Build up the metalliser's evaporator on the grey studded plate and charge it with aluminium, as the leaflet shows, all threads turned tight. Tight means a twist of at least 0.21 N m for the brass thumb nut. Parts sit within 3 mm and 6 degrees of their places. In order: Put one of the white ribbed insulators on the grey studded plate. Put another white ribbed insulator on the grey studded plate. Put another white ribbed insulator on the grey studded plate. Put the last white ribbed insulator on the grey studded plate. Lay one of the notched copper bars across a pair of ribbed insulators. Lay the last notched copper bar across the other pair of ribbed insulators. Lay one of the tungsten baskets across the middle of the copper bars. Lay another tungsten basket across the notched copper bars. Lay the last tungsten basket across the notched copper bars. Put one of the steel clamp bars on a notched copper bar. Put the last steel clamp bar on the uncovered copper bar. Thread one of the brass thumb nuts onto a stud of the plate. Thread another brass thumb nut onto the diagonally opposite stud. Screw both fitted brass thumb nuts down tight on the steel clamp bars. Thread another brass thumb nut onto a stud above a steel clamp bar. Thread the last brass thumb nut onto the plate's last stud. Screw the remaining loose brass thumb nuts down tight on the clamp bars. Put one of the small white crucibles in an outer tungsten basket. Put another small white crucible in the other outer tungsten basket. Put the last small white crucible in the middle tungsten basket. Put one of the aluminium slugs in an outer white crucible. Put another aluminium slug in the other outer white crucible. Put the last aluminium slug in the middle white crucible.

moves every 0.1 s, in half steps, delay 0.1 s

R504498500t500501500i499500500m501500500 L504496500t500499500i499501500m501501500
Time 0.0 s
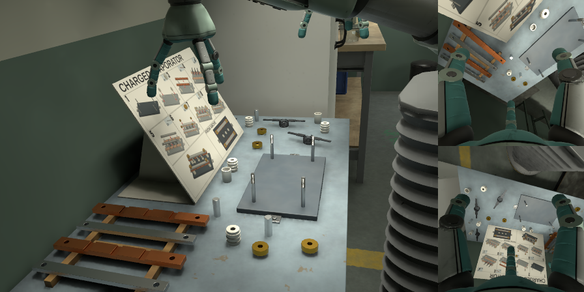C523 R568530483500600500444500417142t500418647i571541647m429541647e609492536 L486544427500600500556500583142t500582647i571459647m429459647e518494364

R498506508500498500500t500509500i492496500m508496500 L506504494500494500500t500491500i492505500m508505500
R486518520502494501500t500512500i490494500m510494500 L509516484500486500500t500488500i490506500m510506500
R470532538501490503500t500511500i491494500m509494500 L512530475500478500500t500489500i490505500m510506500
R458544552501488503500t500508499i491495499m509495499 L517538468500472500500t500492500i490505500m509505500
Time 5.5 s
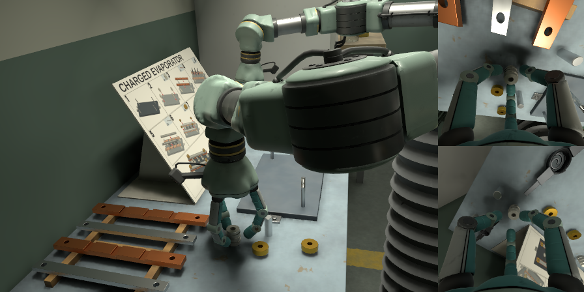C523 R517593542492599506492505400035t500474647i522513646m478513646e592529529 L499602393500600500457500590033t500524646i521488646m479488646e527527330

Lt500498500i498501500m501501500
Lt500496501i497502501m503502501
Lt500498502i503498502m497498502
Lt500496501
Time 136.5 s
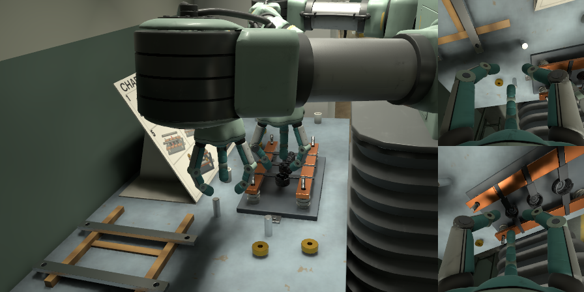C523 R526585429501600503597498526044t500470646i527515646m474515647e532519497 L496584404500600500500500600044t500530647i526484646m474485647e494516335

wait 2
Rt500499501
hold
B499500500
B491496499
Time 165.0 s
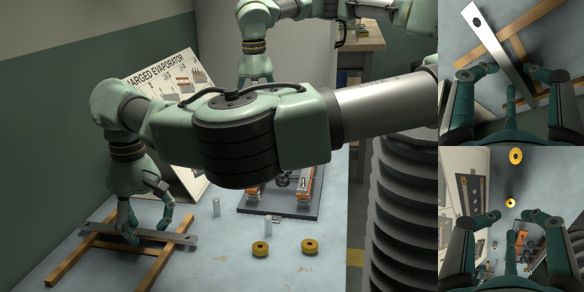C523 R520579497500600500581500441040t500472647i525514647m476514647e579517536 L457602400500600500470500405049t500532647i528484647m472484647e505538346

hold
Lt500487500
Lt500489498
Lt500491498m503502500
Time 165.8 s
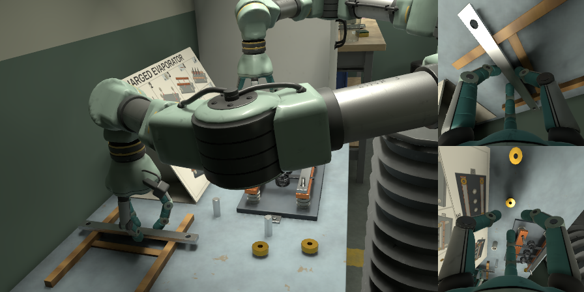C523 R520579497500600500581500441040t500472647i525514647m476514647e579517536 L457602399500600500470500405030t500515648i522483647m479484647e505538346

Lt500479488i497513497m505513496
Lt500480487i496517496m505517495
hold
hold
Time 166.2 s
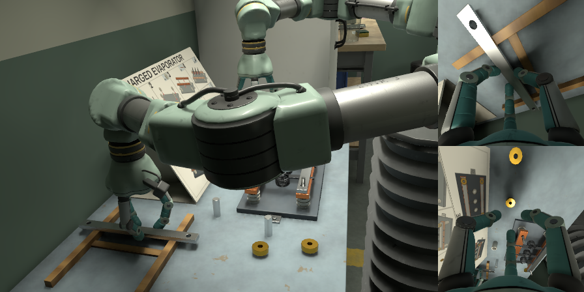C523 R520579497500600500581500441040t500472647i525514647m476514647e579517536 L457602400500600500470500405029t500514647i522484647m479484647e505538346

hold
hold
L503470499
L504440498500502500500
L506408497500510500500
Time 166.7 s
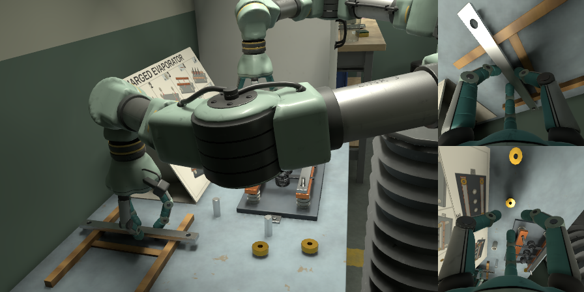C523 R520580497500600500581500441040t500472647i525514647m476514647e579517536 L457600400500600500470500405029t500515647i522485647m479485647e505538346

L515398495500518500500
L533406492500530500500
L552426487500538500500
L570454479500544500500
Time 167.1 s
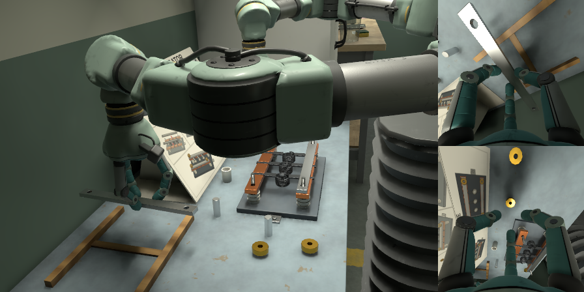C523 R520579497500600500581500441040t500472647i525514647m476514647e579517536 L460584399500600500458500409029t500515647i522485647m479485647e504528344

L580474475500546500500
L586490476500546500500e512506444
L588494485501546498500t500497499i499505499m500505499e511506458
L588496501501546498500t500496499i499507499m500508499
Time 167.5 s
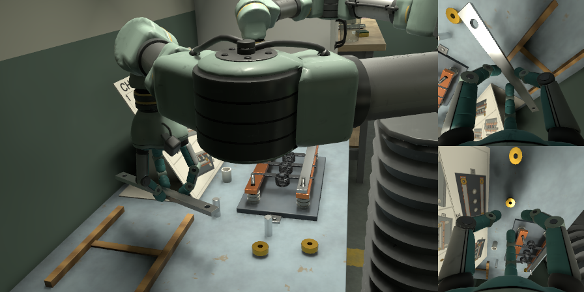C523 R520579497500600500581500441040t500472647i525514647m476514647e579517536 L474580395500600500435500424029t500515647i522485647m479485647e506524333

L586498516501546498500t500494498i498509498m500510498
L578496537500546500500t500489496i498510497m501512497
L572496552500546500500t500485493i497511497m502511497
L565496564499546497500t500481491i497511497m503510497
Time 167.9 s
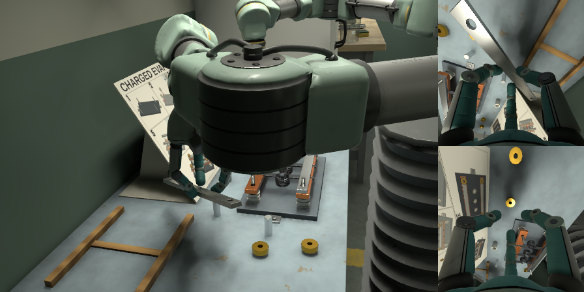C523 R520579497500600500581500441040t500472647i525514647m476514647e579518536 L488580398500600500416500446028t500517648i522487647m478492646e507525329

L561498566499546497500t500501500i499498501m500493502
L558500567501546498500i501492502
L556500566501544498500
L541498545501530498500
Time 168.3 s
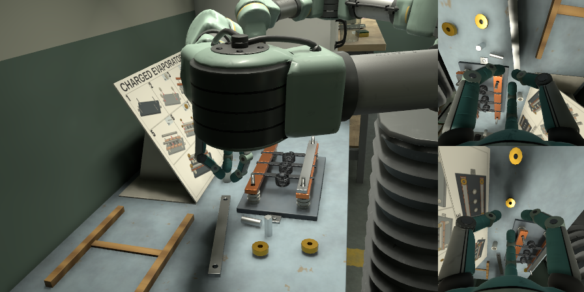C523 R520580497500600500581500441040t500472647i525514647m476514647e579518536 L499580410501600500404501472022t500511646i520490646m479490647e505524339

L522498522m500499500
hold
hold
hold
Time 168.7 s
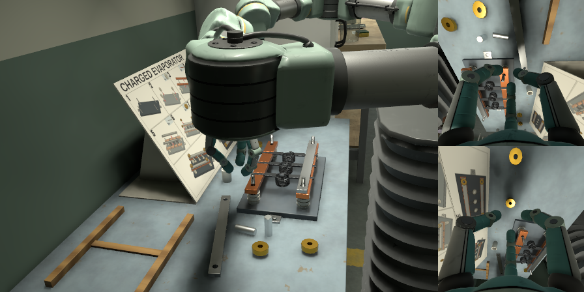C523 R520580497500600500581500441040t500472647i525514647m476514647e579518536 L503580415502600500402502481025t500513646i521488647m479488647e504524344

hold
hold
hold
hold
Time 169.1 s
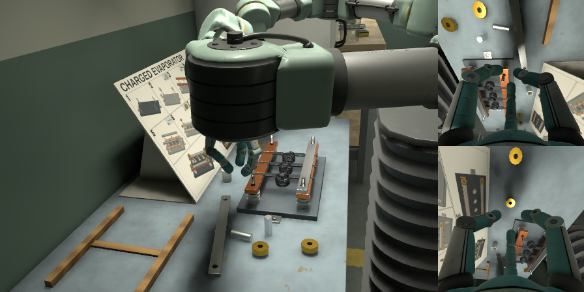C523 R520579497500600500581500441040t500472647i525514647m476514647e579518536 L503580415502600500402502481025t500513646i521488647m479488647e504524344

hold
hold
hold
hold
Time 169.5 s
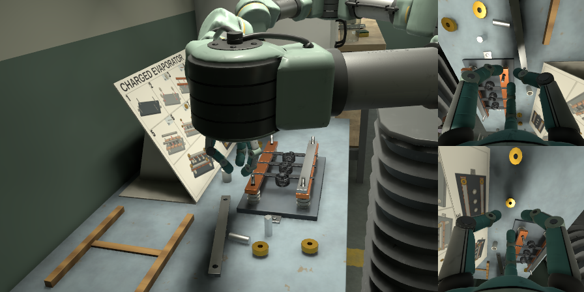C523 R520579497500600500581500441040t500472647i525514647m476514647e579518536 L503580415502600500402502481025t500513646i521488647m479488647e504524344

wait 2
Lt500504502i503499501m497498501
Lt500520506i514492504m486491504
Lt500540506i532482504m468481504
Lt500553501i542475500m460477500
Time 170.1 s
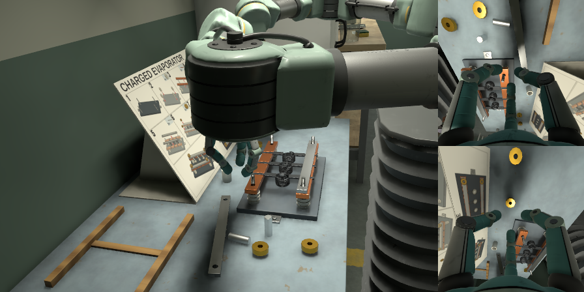C523 R520579497500600500581500441040t500472647i525514647m476514647e579518536 L503580415502600500402502481034t500519649i525486648m475486648e504524344

Lt500546496i537478496m463479496
Lt500531494
Lt500517495
hold
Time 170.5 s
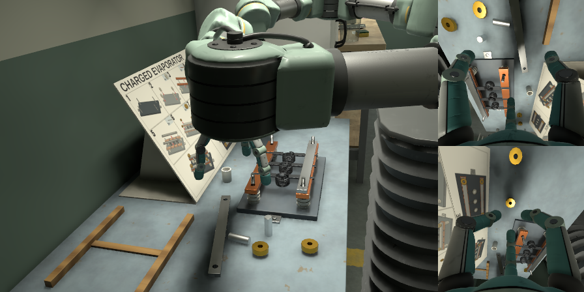C523 R520579497500600500581500441040t500472647i525514647m476514647e579518536 L503580415502600500402502481138t500575649i567461648m433461648e504524344

hold
Lt500501500
L501496498500510500500t500487500i493504500m507504500
L499496495500524500500i490506500m510506500
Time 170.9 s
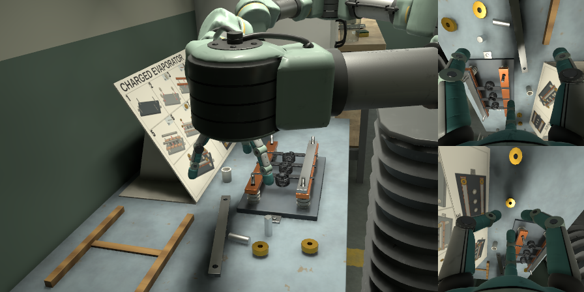C523 R520579497500600500581500441040t500472647i525514647m476514647e579518536 L503580415502600500402502481142t500583646i570459647m430459647e504524344

L497496494500538500500i490506500m509505500
L494498490500544500500t500493499i491505499m508505499
L494498490502546501500t500494500i491505500m509505500
L494498490502546501500t500494500i491506500m509505500
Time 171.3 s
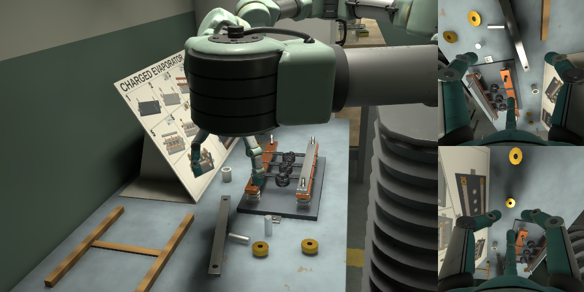C523 R520579497500600500581500441040t500472647i525514647m476514647e579518536 L502580414502600500400502500121t500569647i559466647m440466647e504522344

L494498490502546501500t500494500i490506500m510506500
L494498490500546500500t500493500i490506500m509505500
L494498490500546500500t500493500i490506500m509505500
L494498490500546500500t500492500i490506499m510506500
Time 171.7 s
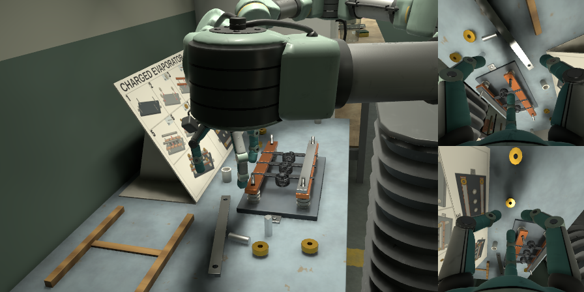C523 R520579497500600500581500441040t500472647i525514647m476514647e579518536 L501580412502600500404502528098t500561647i547473647m452472647e505520342

L494498490502546501500t500492500i490506495m510506497
L496496491502546501500t500492500i490506491m510506493
L496498491502546501500t500492500i489506487m510506488
L494496490500546500500t500489495i491505490m510506488
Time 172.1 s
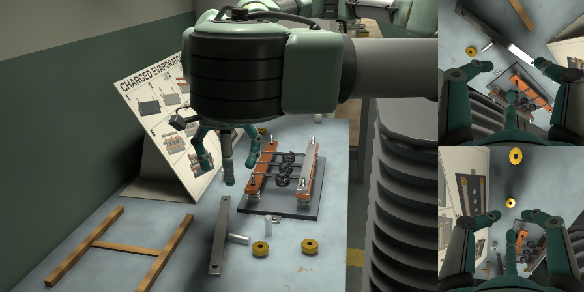C523 R520579497500600500581500441040t500472647i525514647m476514647e579518536 L499580411502600500416501554072t500551647i535480642m464479644e505518341

L494498490500546500500t500488492i496502494m503502494
L494498490500546500500t500488489i498501498m503502496
L494498490502546501500t500489492i498501499m501500499
L494496490502546501500t500491499i493504497m507504496
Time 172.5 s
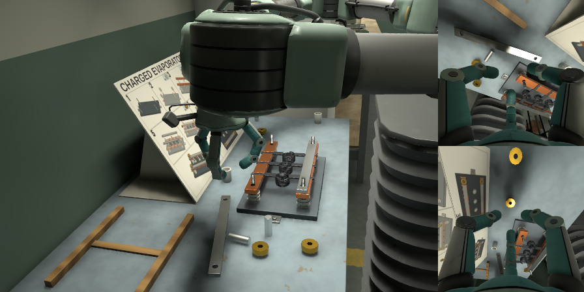C523 R520579497500600500581500441040t500472647i525514647m476514647e579518536 L498580409501600499435501576051t500537639i527485633m472484634e506516340

L494496490502546501500t500504504i499500500m501501500
L496498491500546500500t500502500i501499501
L496498491500546500500t500500495
L494498490500546500500t500495495i496502498m505502498
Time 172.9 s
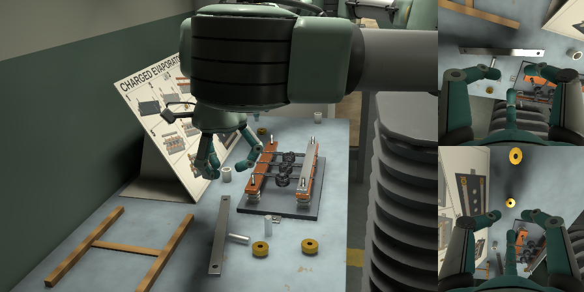C523 R520579497500600500581500441040t500472647i525514647m476514647e579518536 L497580408501600500459501591044t500534639i524486632m475486632e506515338

L494498490500546500500t500490495i488507493m512507493
L494498490502544501500t500500499i500501500m501500500
L496498491502544501500t500501499i505497502m495497502
L494498490500546500500
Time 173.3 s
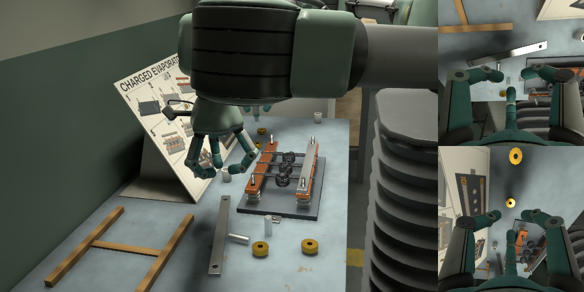C523 R520579497500600500581500441040t500472647i525514647m476514647e579518536 L495580407501600500486500599029t500526632i518489629m482490629e506513337

L494500490500546500500
L494500490500546500500i502499501
L496502491502546501500
L496502491500546500500
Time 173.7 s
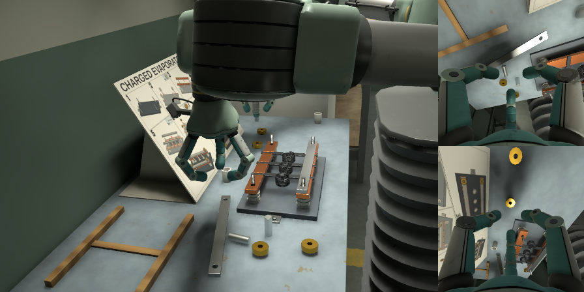C523 R520579497500600500581500441040t500472647i525514647m476514647e579518536 L494580405501600500518500598044t500530632i526485632m474485632e507512336

L496502491500546500500
L495502492500546500500
L497504494502546501500
L497506494502546501500
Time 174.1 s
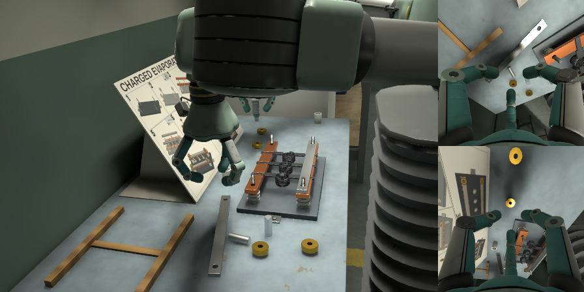C523 R520579497500600500581500441040t500472647i525514647m476514647e579518536 L493581404501600500542500591044t500530632i526485633m474485632e507511335

L497506494500546500500
L499506495500546500500
L499508495500546500500
L500508496500546500500
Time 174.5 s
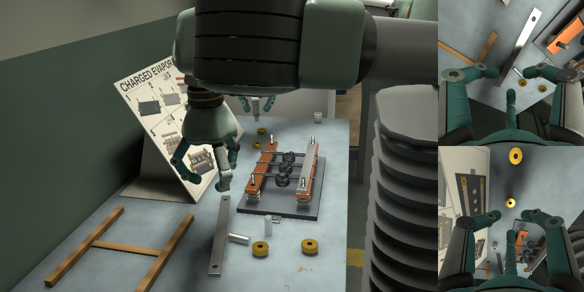C523 R520579497500600500581500441040t500472647i525514647m476514647e579518536 L492583403501600500566500575044t500530632i526485633m474485632e507511335

L500508496500546500500
L501508498502546501500
L501510498502546501500
L501510498499546502500
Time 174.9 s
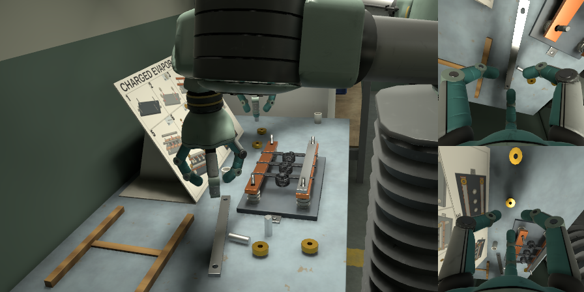C523 R520579497500600500581500441040t500472647i525514647m476514647e579518536 L492585402501600500584499554044t500530632i526485633m474485632e507511335

L502508497499544502500
L501508498500546500500
L503508499500546500500
L501510498500546500500
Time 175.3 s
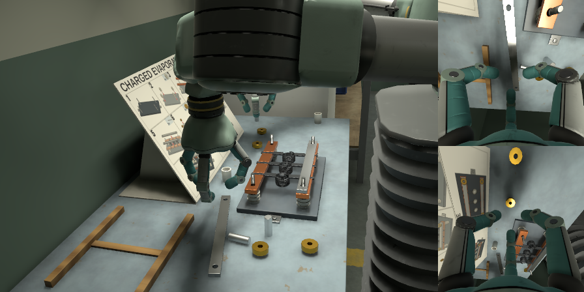C523 R520579497500600500581500441040t500472647i525514647m476514647e579518536 L492587402500600500596500528044t500530632i526485633m474485632e507511335

L503508499500546500500
L503508499502546501500
L503512499502536501500
L503518499500522500500
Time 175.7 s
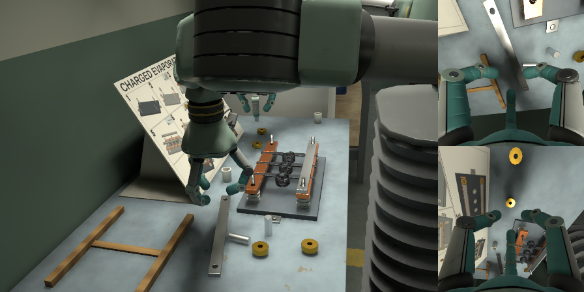C523 R520579497500600500581500441040t500472647i525514647m476514647e579518536 L492589402500600500600500496044t500530632i526485633m474485632e507511335

L501518498
L501512498
hold
hold
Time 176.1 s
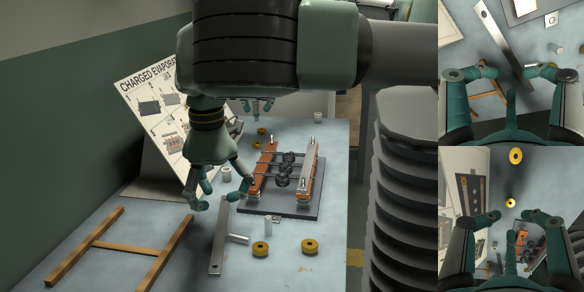C523 R520580497500600500581500441040t500472647i525514647m476514647e579518536 L492592402500600500599500490044t500530632i526485633m474485632e507512336

hold
hold
L503520499
L503544502502498501500
L503564502
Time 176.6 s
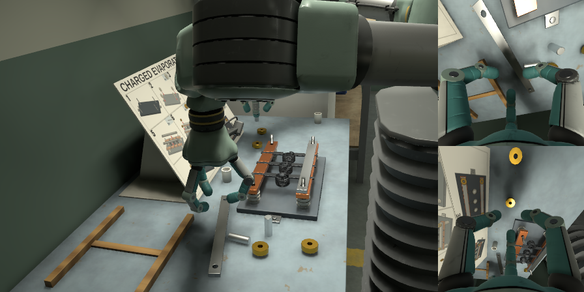C523 R520579497500600500581500441040t500472647i525514647m476514647e579518536 L492593402500600500599500490044t500530632i526485633m474485632e507513336

L502562501
L503548499
L503532499
L503516499
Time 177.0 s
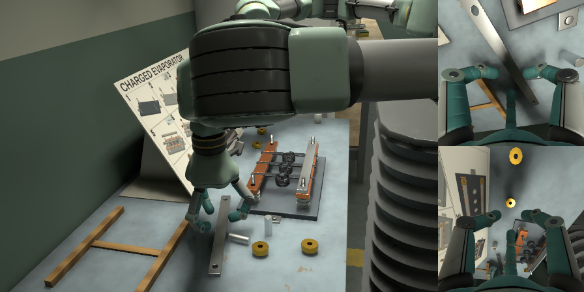C523 R520580497500600500581500441040t500472647i525514647m476514647e579518536 L492604402500600500600500491044t500530632i526485633m474485632e506520337

hold
hold
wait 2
L502502497
L502506497498500499500
